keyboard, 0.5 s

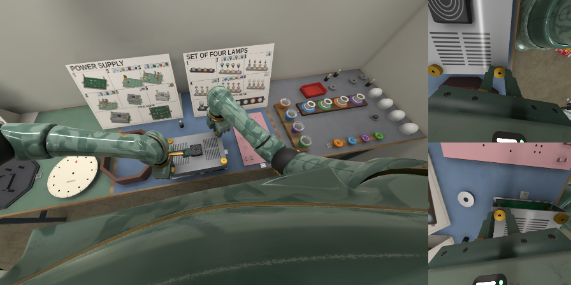R 16 556 335, 0 100 0, 48 0 -88, 24. L -171 557 162, -1 100 0, -2 0 -100, 23. Base. Camera 630, 0 89 45, 100 0 0

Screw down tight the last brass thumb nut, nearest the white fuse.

R> d1 f1 s1 q19 z15 L> r1 q20 z15
